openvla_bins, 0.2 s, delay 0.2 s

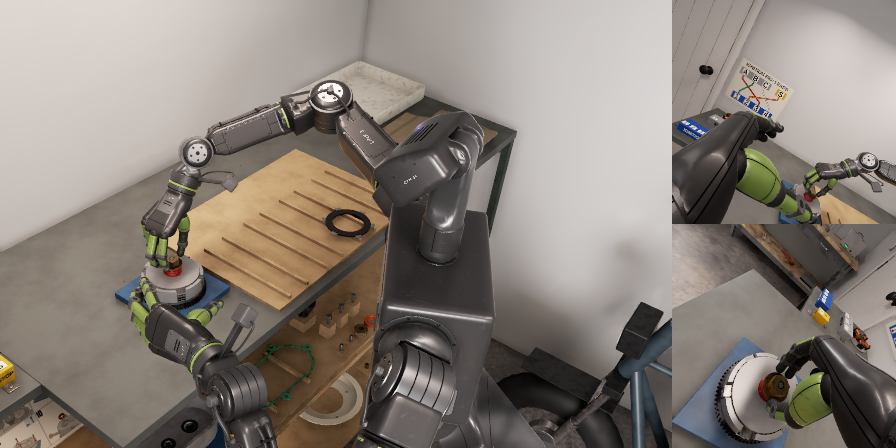R -337 68 1584, -7 81 58, -51 47 -72, 36, tips 15 21 125, 24 72 125, 6 73 125, -10 40 66, -21 39 60. L -240 111 1193, -7 -38 92, 95 26 18, 96, tips 15 12 123, 21 -106 124, 4 -106 125, -13 -107 122, -28 -104 102. Base. Camera 1107, 9 -81 -58

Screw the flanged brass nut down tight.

127 128 127 130 106 112 96 128 128 128 128 128 128 128 128 128 128 128 128 128 128 128 127 129 128 128 128 128 255 128 128 128 128 128 128 128 128 128 128 128 128 128 128 128 128 128 128
